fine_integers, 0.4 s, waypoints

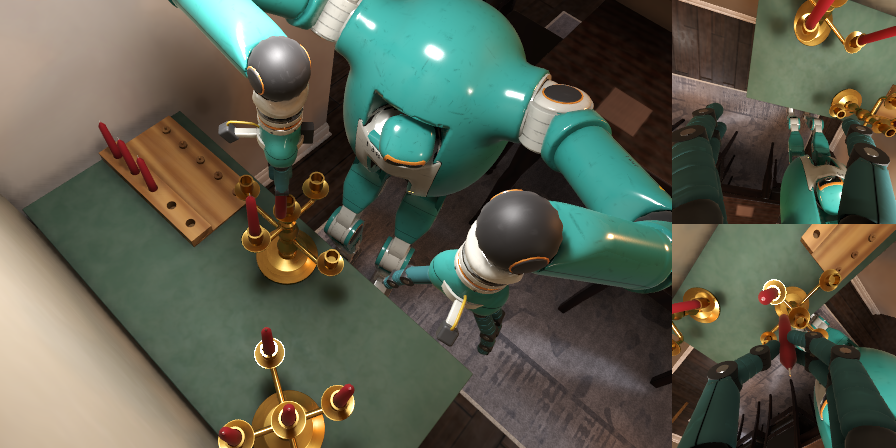R 416 -101 401, -1 -1 -100, -80 -61 2, 6, tips 0 -12 145, 12 12 146, -12 12 146. L 489 208 442, 0 0 -100, 0 -100 0, 126, tips 0 75 145, 12 -74 147, -12 -74 147. Base. Camera 746 138 1014, -44 -17 -88, -52 85 10
41648,-10149,40083,28007,-13874,-47,645,0,-1155,14478,1151,1166,14596,-1151,1234,14647,48918,20846,44184,31412,28,26,12610,0,7514,14544,1152,-7407,14654,-1151,-7407,14654,0,0,0

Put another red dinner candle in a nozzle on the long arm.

40853,-1241,37083,29356,-10562,-133,0,0,-307,14176,1152,524,14345,-1152,429,14339,49000,20770,44188,31406,23,22,12610,0,7516,14543,1152,-7410,14652,-1152,-7410,14652,8,-16,3
